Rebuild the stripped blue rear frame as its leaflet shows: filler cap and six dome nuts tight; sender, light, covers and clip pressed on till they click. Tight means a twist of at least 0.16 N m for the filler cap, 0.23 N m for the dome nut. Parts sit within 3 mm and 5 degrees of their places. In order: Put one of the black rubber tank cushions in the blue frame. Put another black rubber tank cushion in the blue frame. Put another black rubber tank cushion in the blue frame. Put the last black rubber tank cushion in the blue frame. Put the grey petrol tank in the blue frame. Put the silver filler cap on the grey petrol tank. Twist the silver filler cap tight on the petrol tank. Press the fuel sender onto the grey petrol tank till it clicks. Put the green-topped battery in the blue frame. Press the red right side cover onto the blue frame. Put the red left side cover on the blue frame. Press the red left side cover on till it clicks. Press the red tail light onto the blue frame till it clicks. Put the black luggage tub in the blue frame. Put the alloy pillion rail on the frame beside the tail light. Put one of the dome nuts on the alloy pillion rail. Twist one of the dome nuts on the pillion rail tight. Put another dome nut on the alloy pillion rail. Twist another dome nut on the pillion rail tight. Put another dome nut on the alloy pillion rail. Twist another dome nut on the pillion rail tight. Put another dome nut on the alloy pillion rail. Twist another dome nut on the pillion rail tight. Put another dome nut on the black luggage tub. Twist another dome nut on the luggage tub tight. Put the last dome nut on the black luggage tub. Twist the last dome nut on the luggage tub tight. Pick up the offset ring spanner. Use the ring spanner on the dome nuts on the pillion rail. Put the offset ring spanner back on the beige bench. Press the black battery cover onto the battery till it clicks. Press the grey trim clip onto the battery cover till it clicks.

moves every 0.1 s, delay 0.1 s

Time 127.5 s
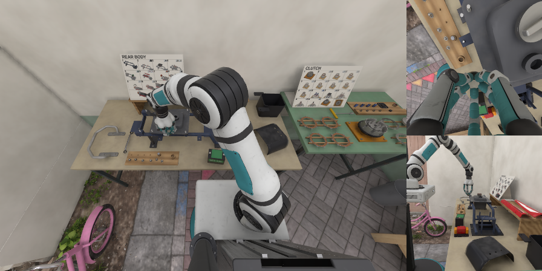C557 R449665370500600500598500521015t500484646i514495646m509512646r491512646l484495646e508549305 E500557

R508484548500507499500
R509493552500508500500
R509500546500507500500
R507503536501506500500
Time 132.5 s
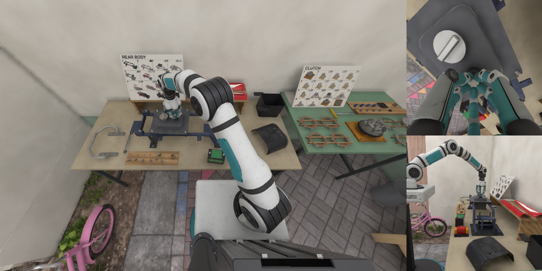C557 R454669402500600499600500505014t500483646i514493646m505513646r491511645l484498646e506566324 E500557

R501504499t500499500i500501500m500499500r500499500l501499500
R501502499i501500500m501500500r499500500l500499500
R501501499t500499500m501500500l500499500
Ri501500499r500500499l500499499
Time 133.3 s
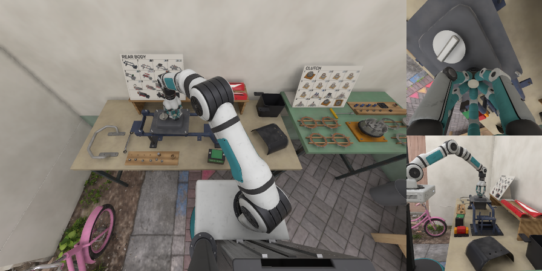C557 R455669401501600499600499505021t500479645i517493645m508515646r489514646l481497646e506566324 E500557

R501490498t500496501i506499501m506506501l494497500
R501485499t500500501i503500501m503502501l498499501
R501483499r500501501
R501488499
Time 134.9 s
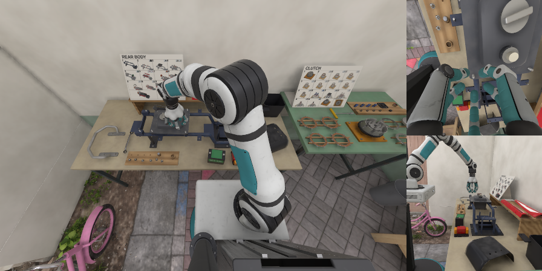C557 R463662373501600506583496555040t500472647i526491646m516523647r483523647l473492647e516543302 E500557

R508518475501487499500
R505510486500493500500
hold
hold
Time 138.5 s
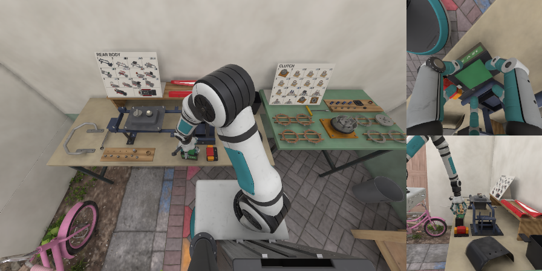C557 R477698354503599515514485598080t500452647i545485647m528539647r472538647l455485647e510548305 E500557

hold
R501499499
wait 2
Rt500497500i512496501m503504500r497504500l488496501
hold
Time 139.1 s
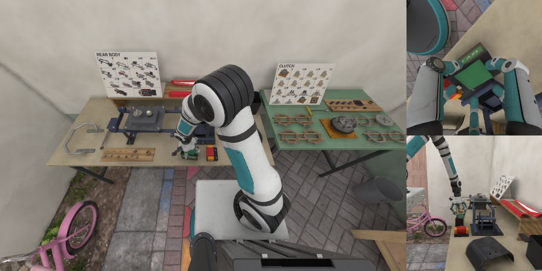C557 R477698354502599515514484598080t500452647i546485647m528539647r472539647l454485647e510548305 E500557

Ri512496500l488496500
Ri512496500m501502500r499502500l488496500
Ri512496499l489496499
Rl492497499
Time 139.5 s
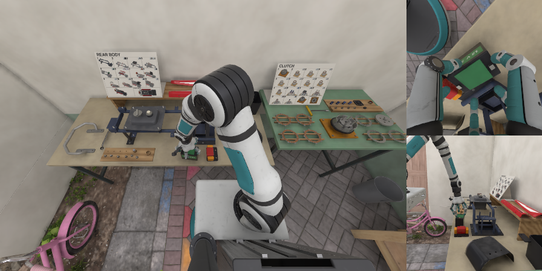C557 R477698354502599515514485598088t500449647i562480648m531542647r469542647l438480648e510548305 E500557

hold
hold
hold
R502503503500499500500
R502508506
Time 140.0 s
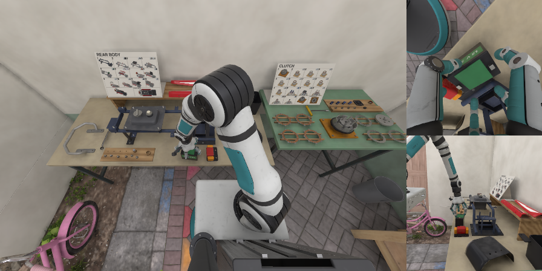C557 R477698354502599515514484598088t500449647i568478647m531543647r469543647l433478647e510548305 E500557

R501513505
R501516501
R501516499
R501514499501500501500
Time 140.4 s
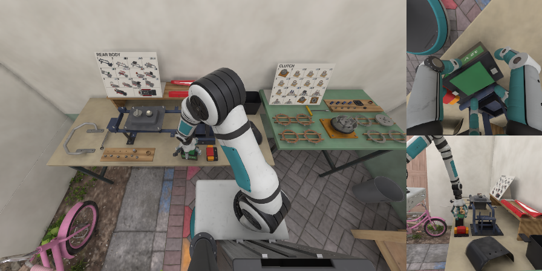C557 R478705356503599515513485598088t500449647i568478647m531543647r469543647l433478647e507553310 E500557

R501511499
R501508499
hold
hold
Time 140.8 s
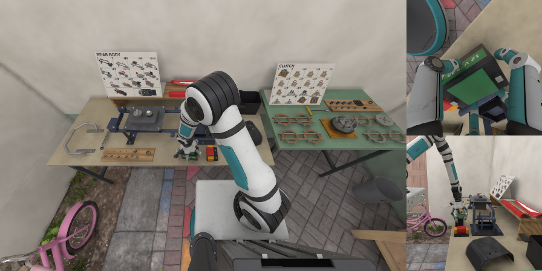C557 R478709356502599516513484598088t500449647i568478647m531543647r469543647l433478647e505555312 E500557

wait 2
Rt500502500i498501500m499499500r501498500l501501500
Rt500505500i495502500m497496500r503496500l504502500
Rt500505500r503496500
Rt500506500i495502500m497496500r503496500l504501500
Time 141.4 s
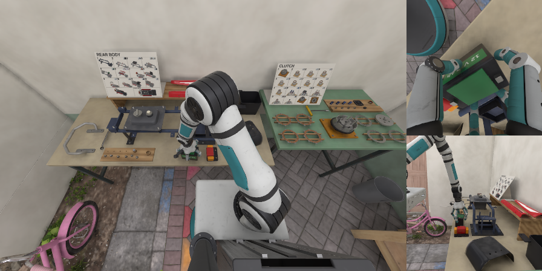C557 R478709356502599516513484598083t500452647i565479647m530541647r471540647l435479647e505555312 E500557

Rt500501500i499500500m497496500r503496500l504501500
Rm497496500r503495500l504501500
Rt500507498i491503500m496494498r505493498l507502500
Rt500521493i472509497m486480492r515480491l526508497
Rt500532487i455515490m477468483r523468482l543514490
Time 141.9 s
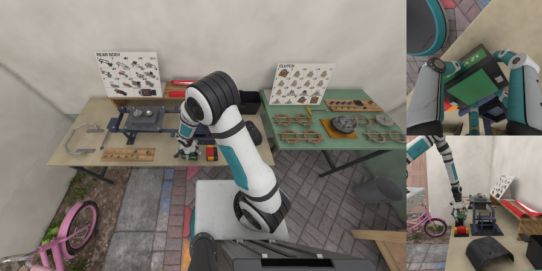C557 R478709356502599516513484598075t500454647i563480646m527537646r474537647l438480647e505555312 E500557

Rt500535485i450515486m475464479r524464478l548515486
Rm478464480r522464479
Rm480464480
Rm481464480
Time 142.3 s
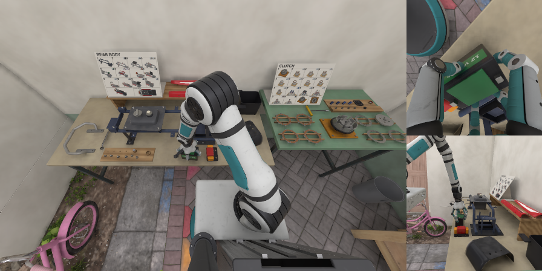C557 R478709356502599515513485598070t500456646i562481646m523536646r477536646l439481646e505555312 E500557

Rr521464479
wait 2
Ri451513486m482463480r520464479l547513486
hold
Rr519464480l547513487
hold
Rt500533486m483463481
hold
Rm484463481r518463480
R502491499501501500500
R503481497500504500500
R506468498500509501500i450514486m484464481r517464481l548513487
R512455497499516501500
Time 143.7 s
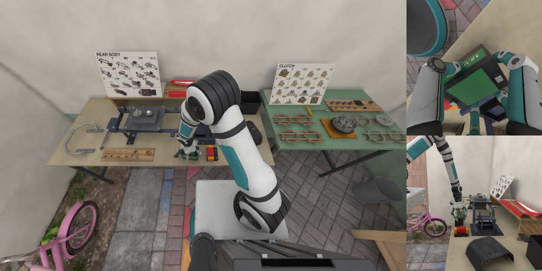C557 R479705355502599515518485597070t500455646i562480646m524535646r477535646l440481646e509551308 E500557

R517453499499523501500
R521457500498529501500m485464481r516464481
R523460502498533501500
R523460502499534500500
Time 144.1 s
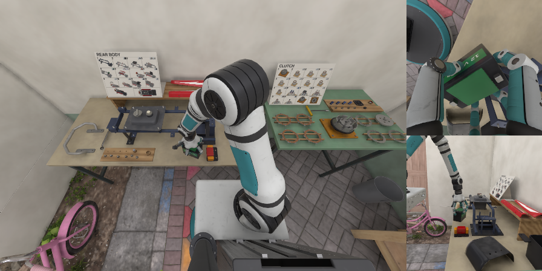C557 R485690355505599512546487588070t500455646i562480646m524535646r477535646l440481646e516543302 E500557

R523460502499533500500m486464482r515464482
R522462501499532500500
R520465501500528499500
R517470501500523499500i450514485m487463482r514464482l548513486
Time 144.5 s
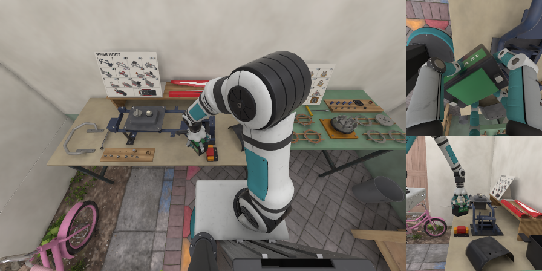C557 R495675356509599507582489556070t500455646i562480646m524535646r476535646l440481646e526536295 E500557

R511478501500516499500
R505488500
R501495499500502500500
R501496499m488463482r513464482
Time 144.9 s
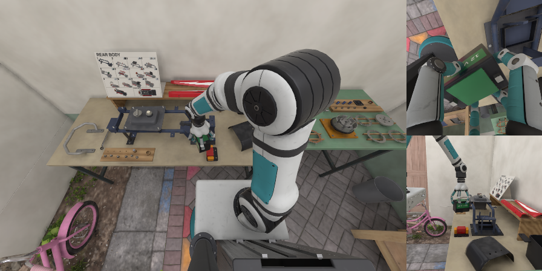C557 R499668356512599504593487535070t500455646i562480646m524535646r476535646l440481646e530534291 E500557

hold
R501495499 B502501500
B509502500
Rm489463483r512464483 B520504500
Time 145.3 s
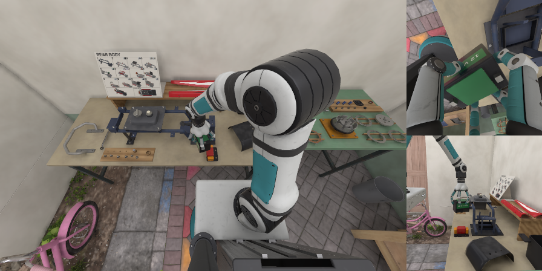C557 R499668356512599504593487534070t500455646i561480646m524535646r476534646l440481646e530534291 E500557

B530506500
B538508499
B545509499
B549510500
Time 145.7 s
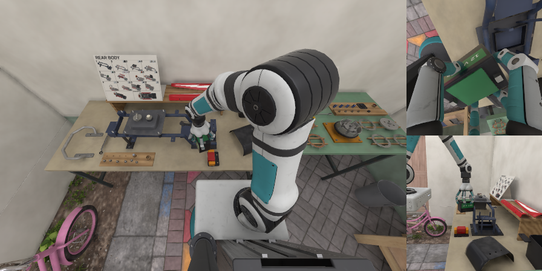C557 R499668356512599504593487534070t500455646i561480646m524535646r476534646l440480646e529534294 E500557

Rm490463483r511464483l549513486 B551511500
B551511499
B549510499
B544509500
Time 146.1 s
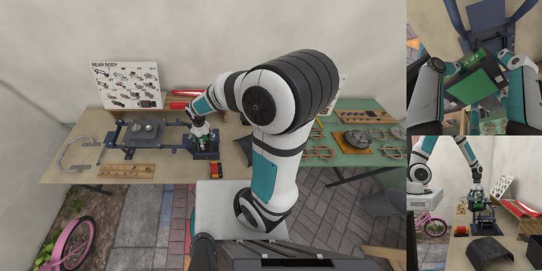C557 R499668356512599504593487534070t500455646i562480646m524535646r476534646l440480646e530534291 E500557

Rm491463483r510464484 B537508500
B529506500
B520504500
B509502500
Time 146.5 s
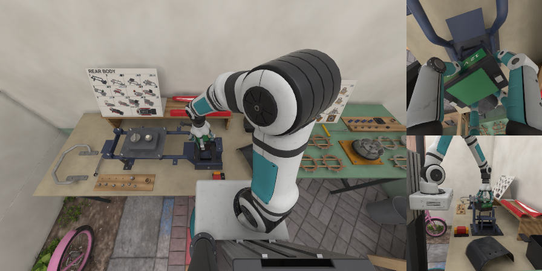C557 R500668355512599504593487534070t500455646i562480646m524535646r476534646l440480646e530534290 E500557

Ri450514485m492463484r509464484
hold
hold
hold
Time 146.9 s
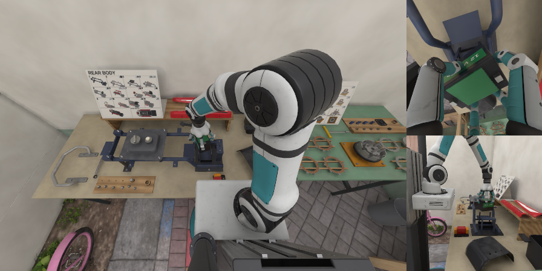C557 R500668356512599504593487534070t500455646i561480646m524535646r476534646l440480646e530534291 E500557

hold
Rm493463484r508465485l549512486
hold
hold
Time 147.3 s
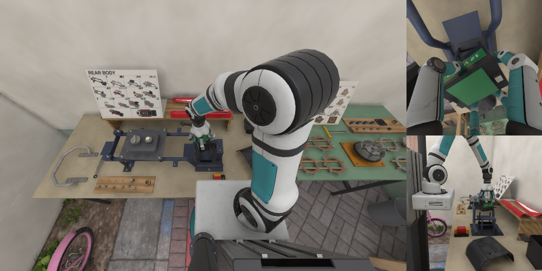C557 R499668356512599504593487534070t500455646i562480646m524535646r476534646l440480646e530534291 E500557

hold
R506496499500508500500
R511498499500516499500i450513485m494463484r507465485l549513485
R514503499501520499500
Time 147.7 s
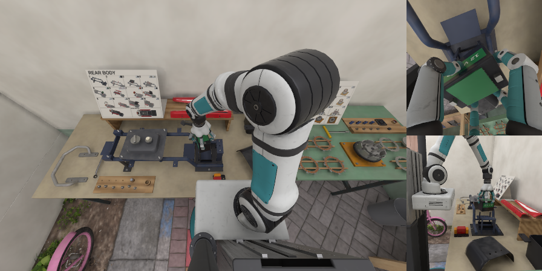C557 R501668356513599503595487527070t500454646i562480646m524534646r476534646l440480646e530534291 E500557

R514508499501520499500
R511514499501515499500i451513486m495463484l549512485
R507519499500509499500
R503523499500504500500
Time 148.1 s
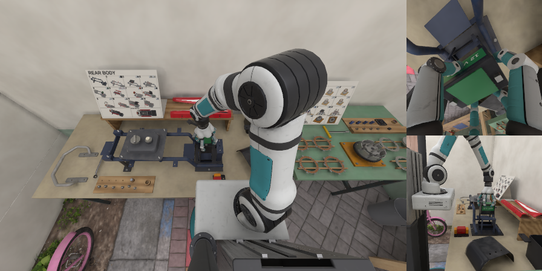C557 R506675356515599501599485502070t500454646i562479646m525534646r476534646l440480646e529536295 E500557

R501526499
R501526499r506465486
R501525498
R500520499
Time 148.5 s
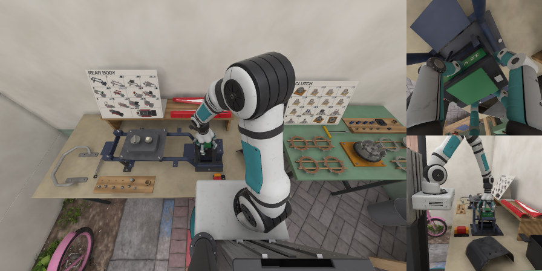C557 R506688356515599500599485500070t500454646i562479646m525534646r476534646l440480646e525541304 E500557

R500514499m496464485r505465486l550512485
R500505499
hold
hold
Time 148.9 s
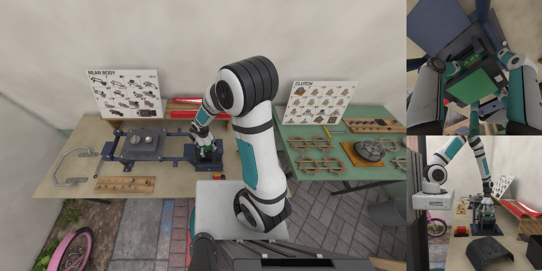C557 R506695356515599500599485500070t500454646i562479646m525534646r476534646l440480646e522545309 E500557

hold
hold
R501495499
Rr504465486l550511485
hold
R501495499
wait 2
R502496499500501501500
